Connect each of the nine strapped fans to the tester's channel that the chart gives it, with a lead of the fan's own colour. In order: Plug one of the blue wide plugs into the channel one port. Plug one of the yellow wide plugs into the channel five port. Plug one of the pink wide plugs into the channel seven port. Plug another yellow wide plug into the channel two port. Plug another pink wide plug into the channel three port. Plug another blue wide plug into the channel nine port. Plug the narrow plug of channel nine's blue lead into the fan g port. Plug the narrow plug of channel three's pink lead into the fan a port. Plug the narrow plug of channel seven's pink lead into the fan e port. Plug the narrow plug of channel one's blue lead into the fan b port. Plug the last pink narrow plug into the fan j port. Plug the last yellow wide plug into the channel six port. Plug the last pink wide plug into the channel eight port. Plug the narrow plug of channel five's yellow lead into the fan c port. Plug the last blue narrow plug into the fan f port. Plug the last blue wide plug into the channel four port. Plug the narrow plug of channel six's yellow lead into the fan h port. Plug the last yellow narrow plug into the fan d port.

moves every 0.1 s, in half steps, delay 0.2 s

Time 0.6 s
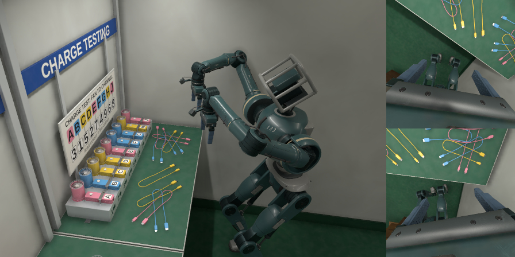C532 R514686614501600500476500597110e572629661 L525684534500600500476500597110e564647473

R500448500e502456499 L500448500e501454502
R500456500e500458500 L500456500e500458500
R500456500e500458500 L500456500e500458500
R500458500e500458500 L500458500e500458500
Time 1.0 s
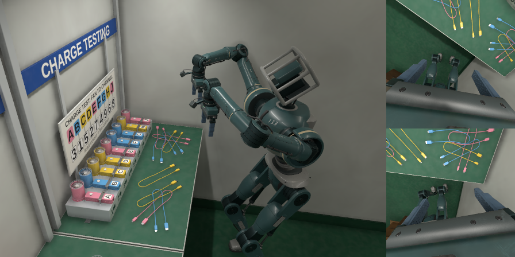C532 R514675614501600500476500597110e573620661 L525673534500600500476500597110e564638473

R500458500e500458500 L500458500e500458500
R500460500e500458500 L500462500e500460500
R500460500e500458500 L500460500e500458500
R500460500e500458500 L500460500e500458500
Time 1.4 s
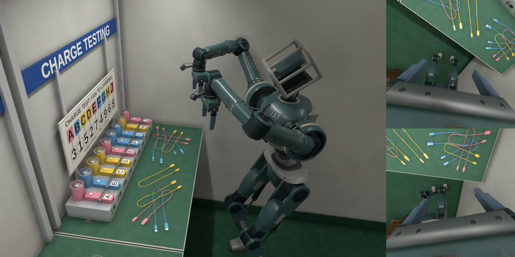C532 R514666614501600500476500597110e573611661 L525664534500600500476500597110e564629473

R500460500e500458500 L500458500e500458500
R500462500e498460501 L500462500e499460498
R500470500e497462502 L500470500e498464497
R500484500e498476501 L500484500e498478497
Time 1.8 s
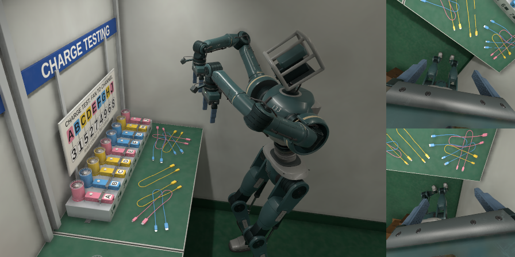C532 R514658614501600500476500597110e573602661 L525656534500600500476500597110e564620473

hold
hold
hold
L500498500
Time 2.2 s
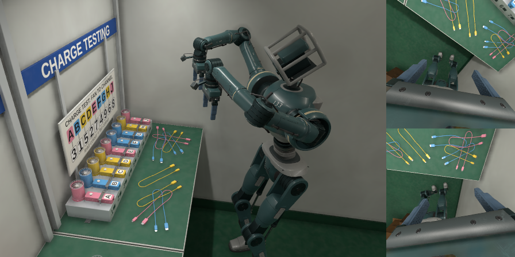C532 R514656614501600500476500597110e572599661 L525654534500600500476500597110e564617473

hold
B503501498
B511505492
B521510484
B532515476
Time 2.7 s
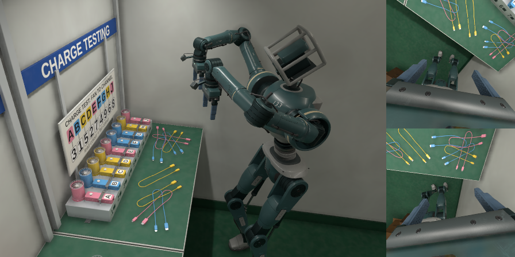C532 R514656614501600500476500597110e572599661 L524653534499600500477500597110e562617472

B542519469
B550523463
B556525459
B559526456
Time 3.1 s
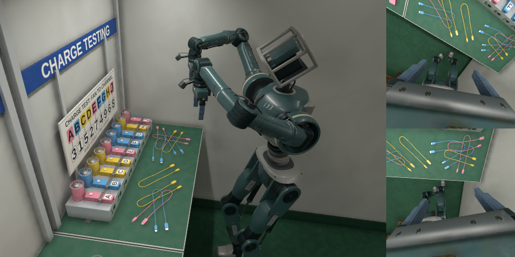C532 R504656612501600500485500599110e567599654 L507654532499600500485500599110e540617467

B561526454
B561526455
B559526457
B554524460
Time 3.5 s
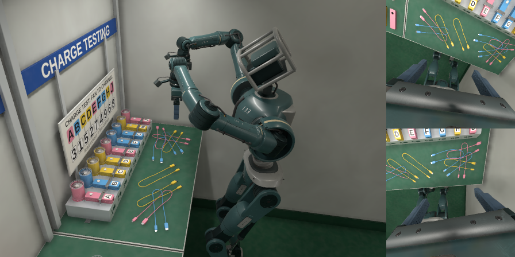C532 R490656611501600500498500600110e557599645 L482654532500600500498500600110e506617463

B547521464
B539518470
B530514477
B520509485
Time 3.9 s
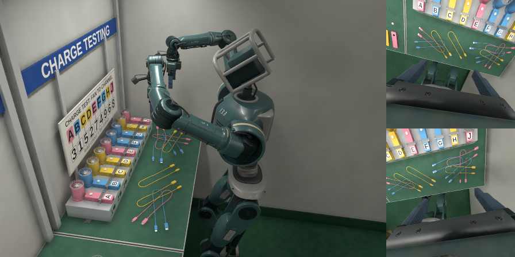C532 R478656612501600500509500600110e548599638 L461654534500600500509500600110e478617463

B509504493
hold
hold
hold
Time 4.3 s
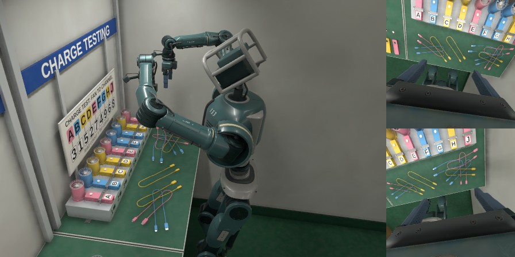C532 R475656613501600500512500599110e546599636 L456654535500600500512500599110e471617464

hold
hold
hold
hold
